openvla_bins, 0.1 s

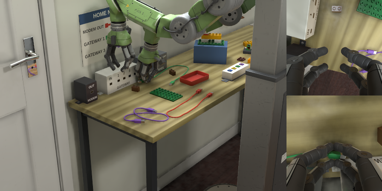R 8 -78 1934, -15 82 55, -71 30 -64, 0, tips 18 -8 146, 18 5 146, -18 6 146, -18 -6 146. L -90 -115 1714, 2 91 41, 89 17 -42, 24, tips 18 20 146, 18 -20 147, -18 -20 147, -18 20 147. Base. Camera 756, -2 -91 -42

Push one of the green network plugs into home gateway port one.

131 130 123 126 125 125 0 128 128 128 128 128 128 128 128 128 128 128 128 128 128 128 128 128 128 49 128 128 128 128 128 128 128 128 128 128 128 128 128 128 128
